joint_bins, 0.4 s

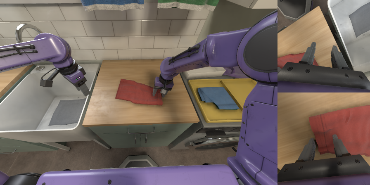R joints 148 -5 10 105 19 -48 25, 495 -140 69, 2 10 -99, 11 99 10, 51. L joints 154 51 37 114 -27 -97 33, 440 255 193, 0 0 -100, 63 78 0, 45. Torso joints 705. Base. Head -2 52. Camera 125 -3 564, 62 -2 -79, -3 -100 0

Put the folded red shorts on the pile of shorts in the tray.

121 127 127 128 126 136 125 137 128 128 128 128 128 128 128 122 128 128 128 128 128 128
